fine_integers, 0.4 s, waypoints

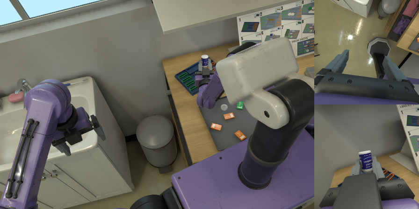R 656 -223 928, 89 -45 -3, -45 -89 0, 31. L 340 341 1205, 0 0 -100, 0 -100 0, 94. Base. Camera -71 197 1827, 56 -12 -82, -39 -91 -14
65569,-22305,92771,19947,-4751,19333,3055,33964,34062,120462,31401,0,11,9400,0,0,0

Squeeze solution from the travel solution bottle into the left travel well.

65544,-22362,92789,19975,-4823,19346,104,34046,34092,120476,31412,137,-37,9400,0,1,-3
